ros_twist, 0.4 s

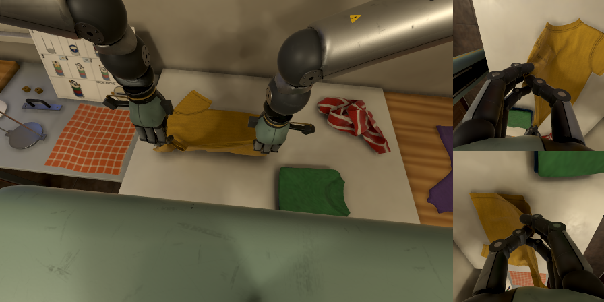R 396 -74 984, 9 2 -100, -100 -1 -9, 0, tips 0 -2 144, 23 -5 143, 0 13 151, -23 -3 143. L 366 206 1030, -9 0 -100, 99 -4 -9, 0, tips 0 4 142, 23 0 143, 0 -14 149, -23 0 144. Base. Head 6 64. Camera 116 7 1495, 43 4 -90, 10 -100 0

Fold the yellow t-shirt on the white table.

right_twist: {linear: {x: -0.099, y: -0.028, z: -0.099}, angular: {x: 0.00, y: 0.15, z: -0.05}}
right_gripper: {position: 0.000}
right_thumb: {thumb_x: 0.000, thumb_y: 0.000, thumb_z: 0.000}
right_index: {index_x: 0.000, index_y: 0.000, index_z: 0.000}
right_middle: {middle_x: 0.000, middle_y: 0.000, middle_z: 0.000}
right_ring: {ring_x: 0.000, ring_y: 0.000, ring_z: 0.000}
left_twist: {linear: {x: -0.073, y: -0.027, z: -0.095}, angular: {x: -0.01, y: 0.17, z: -0.07}}
left_gripper: {position: 0.000}
left_thumb: {thumb_x: 0.000, thumb_y: 0.000, thumb_z: 0.000}
left_index: {index_x: 0.000, index_y: 0.000, index_z: 0.000}
left_middle: {middle_x: 0.000, middle_y: 0.000, middle_z: 0.000}
left_ring: {ring_x: 0.000, ring_y: 0.000, ring_z: 0.000}
cmd_vel: {linear: {x: 0.000, y: 0.000}, angular: {z: 0.000}}
head: {pan: 0.00, tilt: 0.00}
